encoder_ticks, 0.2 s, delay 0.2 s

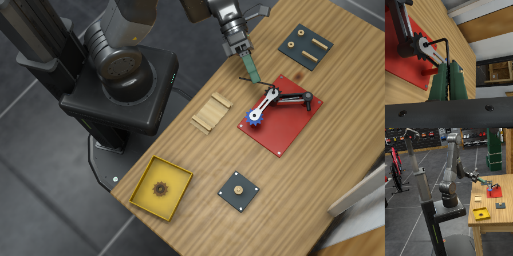R joints -41 37 132 -83 69 -84, 424 35 127, 58 -72 -37, -2 -47 88, 3. Torso joints 459. Camera 494 -456 1109, -18 31 -94, 96 28 -9
1579,2473,3545,1100,2833,1093,3,459

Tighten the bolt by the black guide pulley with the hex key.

1582,2483,3546,1093,2831,1104,0,459
